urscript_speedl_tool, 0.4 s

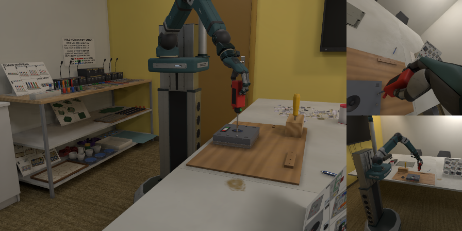R 263 170 1168, -2 100 1, 45 2 -89, 36, tips 17 20 124, 24 71 125, 6 71 125. Base. Camera 416, 0 22 97, 100 1 0

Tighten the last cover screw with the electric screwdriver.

speedl(in_tool([0.001, 0.000, 0.005, 0.00, 0.00, 0.00]), a=5)
rq_move(200)
set_thumb([-0.003, 0.000, -0.002])
set_index([0.000, 0.000, 0.000])
set_middle([0.000, 0.000, 0.000])
set_base([0.000, 0.000, 0.000])
